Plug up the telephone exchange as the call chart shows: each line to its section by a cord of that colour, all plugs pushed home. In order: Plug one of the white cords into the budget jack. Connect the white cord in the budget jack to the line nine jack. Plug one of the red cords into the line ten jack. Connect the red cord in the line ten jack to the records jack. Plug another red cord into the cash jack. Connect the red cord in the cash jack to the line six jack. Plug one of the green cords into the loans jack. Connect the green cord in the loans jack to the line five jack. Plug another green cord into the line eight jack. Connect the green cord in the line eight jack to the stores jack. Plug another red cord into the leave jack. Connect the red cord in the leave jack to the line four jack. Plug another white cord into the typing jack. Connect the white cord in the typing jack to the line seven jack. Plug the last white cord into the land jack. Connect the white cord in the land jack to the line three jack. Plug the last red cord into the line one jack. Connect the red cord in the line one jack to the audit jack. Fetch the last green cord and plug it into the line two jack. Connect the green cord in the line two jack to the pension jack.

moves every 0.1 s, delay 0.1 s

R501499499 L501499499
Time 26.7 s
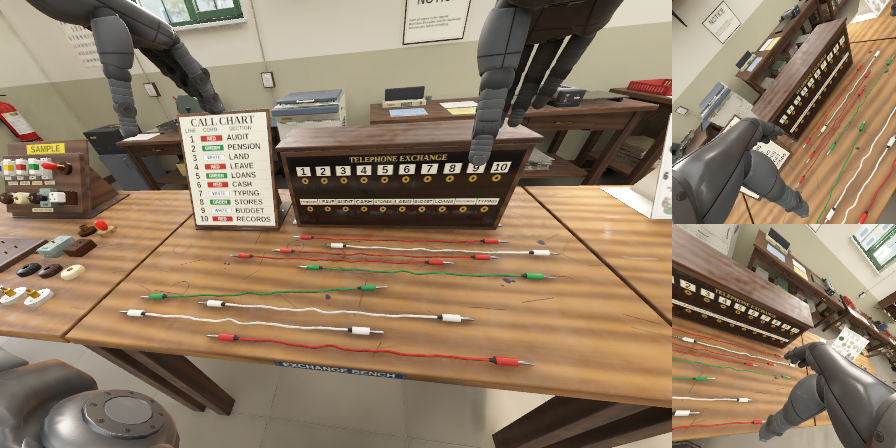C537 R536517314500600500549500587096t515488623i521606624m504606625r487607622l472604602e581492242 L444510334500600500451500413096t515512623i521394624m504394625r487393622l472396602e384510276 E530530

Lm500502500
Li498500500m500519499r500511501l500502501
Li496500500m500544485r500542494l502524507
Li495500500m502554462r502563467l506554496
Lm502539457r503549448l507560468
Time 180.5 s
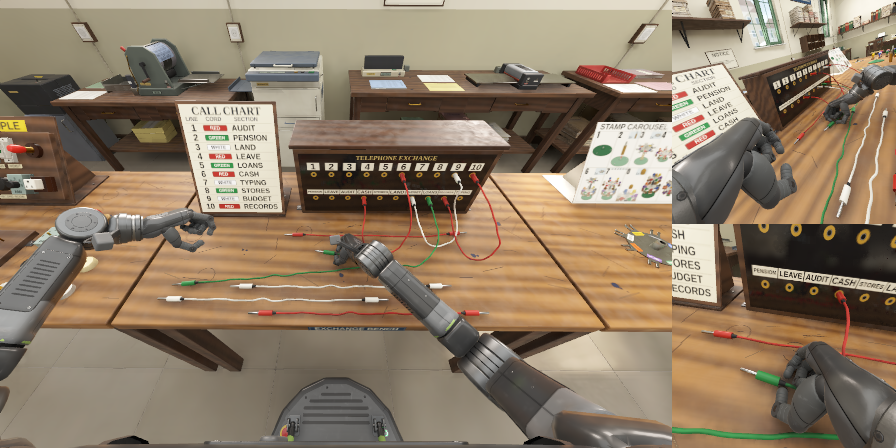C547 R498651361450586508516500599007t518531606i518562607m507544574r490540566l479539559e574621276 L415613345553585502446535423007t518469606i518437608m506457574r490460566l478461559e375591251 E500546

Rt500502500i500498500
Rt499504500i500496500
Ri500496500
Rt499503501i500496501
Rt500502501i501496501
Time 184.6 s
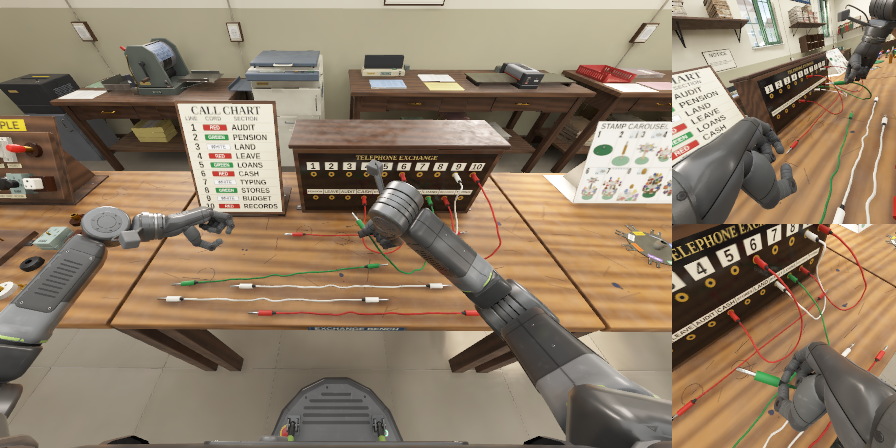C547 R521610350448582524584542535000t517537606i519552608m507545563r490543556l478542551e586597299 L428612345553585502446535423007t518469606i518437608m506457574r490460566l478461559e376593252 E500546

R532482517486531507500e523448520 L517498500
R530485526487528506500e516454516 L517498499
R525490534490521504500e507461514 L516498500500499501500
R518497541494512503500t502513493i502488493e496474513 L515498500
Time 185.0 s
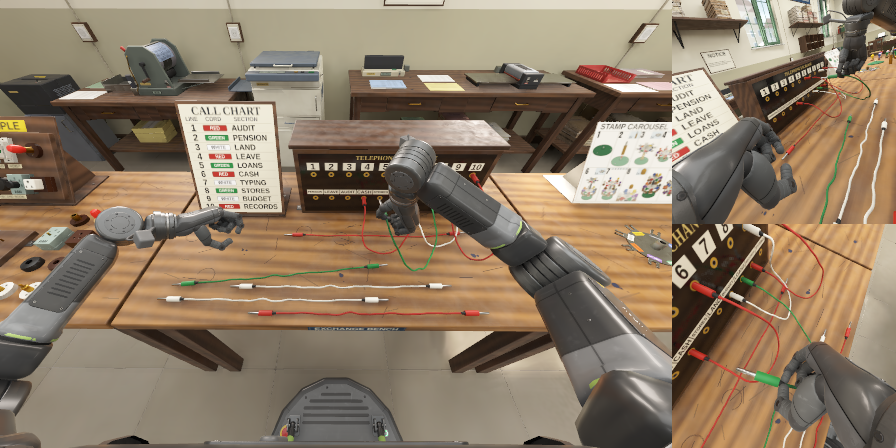C547 R532605361452583528585552493000t517537606i519552608m507545563r490543556l478542551e592578306 L435612346552585502447535423007t518469606i518437608m506457574r490460566l478461559e377594254 E500546

R512502544498505501500t502514492i503487492e488485512 L512498499499500500500
R507505545 L510498499
R505505543i503487491 L508499499
R504503533501500500500 L506498499
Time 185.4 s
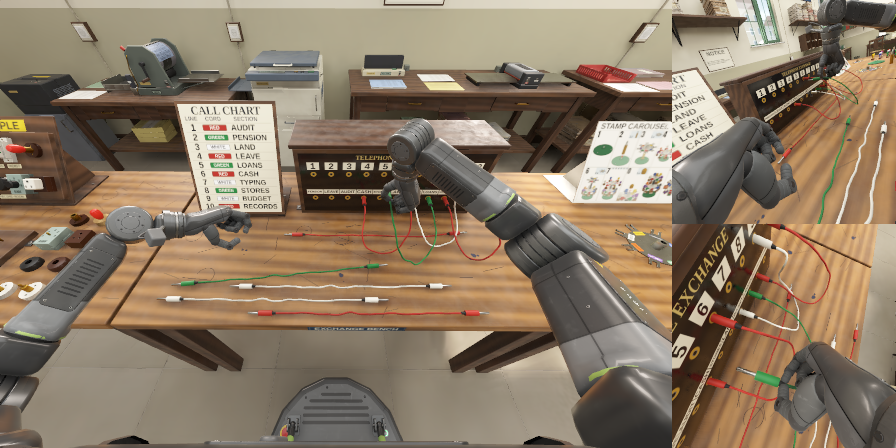C547 R536606379452583528584552487000t517537607i519552608m507545563r490543556l478542551e586572311 L439611346552585501447534423007t518469606i518437608m506457574r490460566l478461559e378594255 E500546

R504502523 L504498499
R502501511 L503498499
R501500503t501510494i502491494
Rt501507496i501494496m500500499l500500499
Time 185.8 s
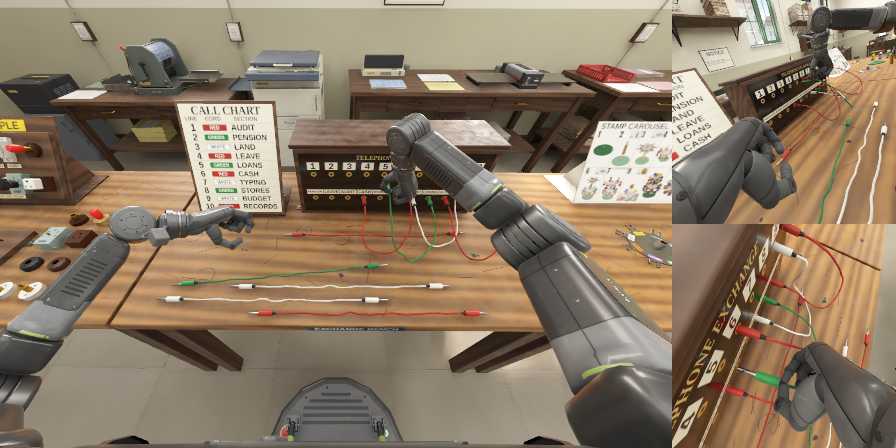C547 R536607386453583529584552487000t517537607i519552608m507545563r490543556l478542551e582571313 L440611346552585501447534423007t518469606i518437608m506457574r490460566l478461559e378595255 E500546

hold
L501499499
hold
hold
R501499503501499500500
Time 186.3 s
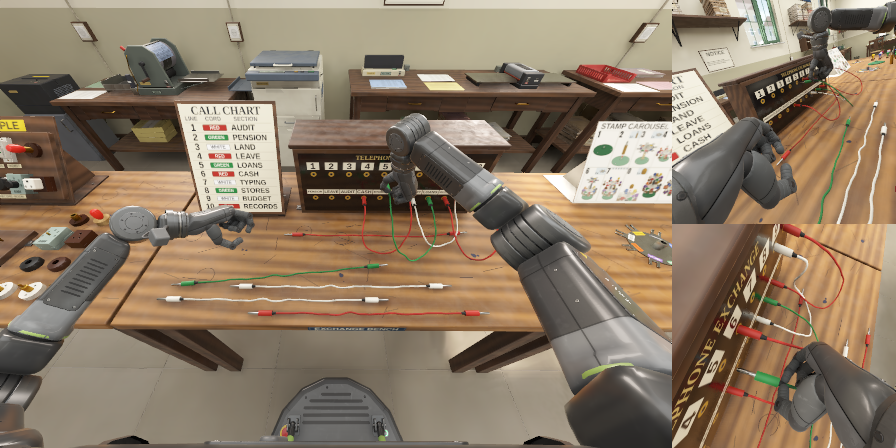C547 R536607386453583529584552487000t517537606i519553608m507545562r490543556l478542550e582571313 L440611346552585501447534423007t518469606i518437608m506457574r490460566l478461559e378595255 E500546

R501500509501497500500
R501499508
R500499503501499500500
hold
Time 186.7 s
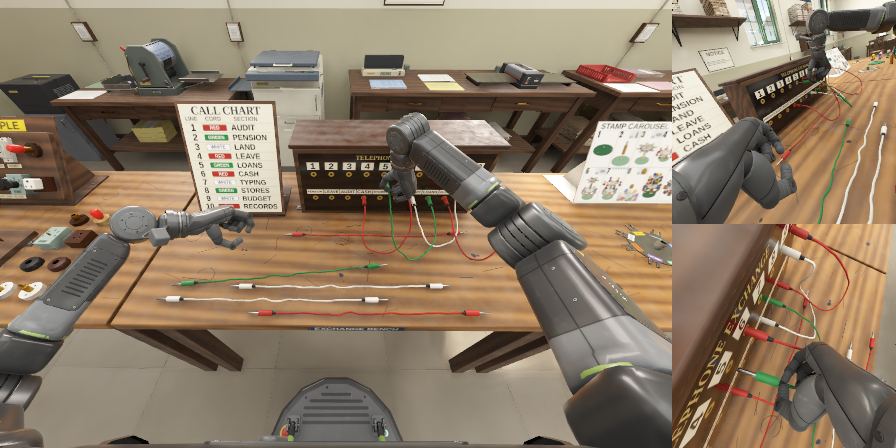C547 R536607388452583528585552490000t517537606i519553608m507545562r490543556l478542550e581570313 L440611346552585501447534423007t518469606i518437608m506457574r490460566l478461559e378595255 E500546

R501499499
hold
R501499501
R500498504502501500500
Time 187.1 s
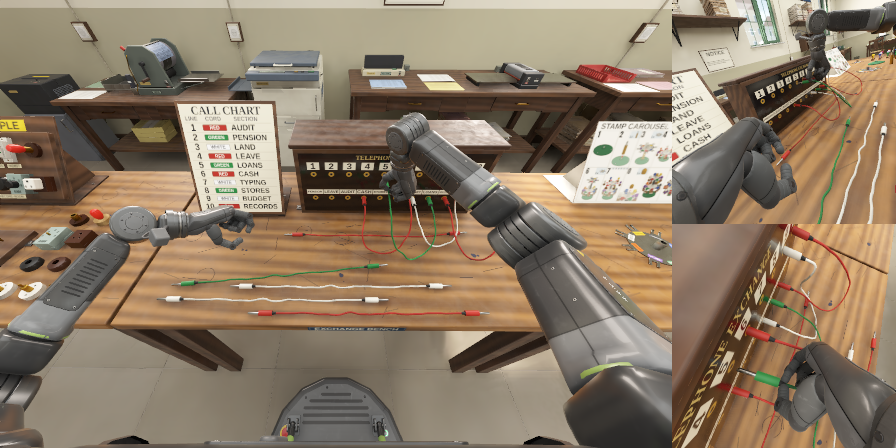C547 R536608389452583529585552490000t517537606i519553608m507545562r490543556l478542550e580570313 L440611346552585501447534423007t518469606i518437608m506457574r490460566l478461559e378595255 E500546

R500498507
R501499508
R501499507501501501500
R501499503
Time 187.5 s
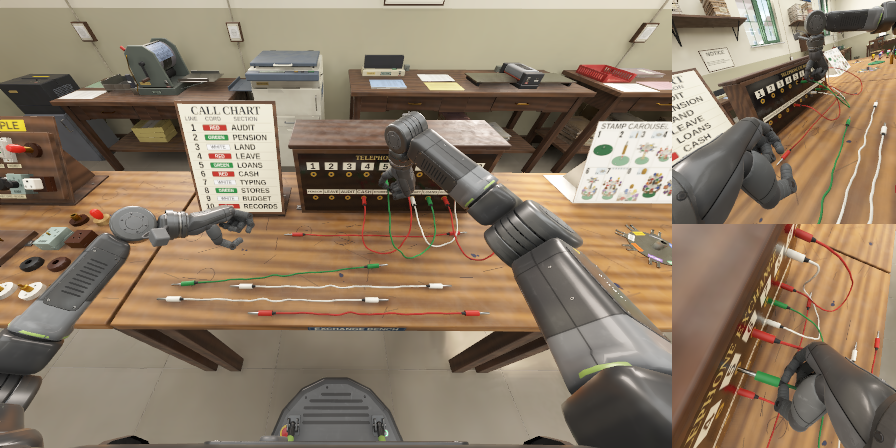C547 R536607392452582531584553491000t517537606i519553608m507545562r490543556l478542550e578569314 L440611346552585501447534423007t518469606i518437608m506457574r490460566l478461559e378595255 E500546

hold
hold
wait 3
R501499498
hold
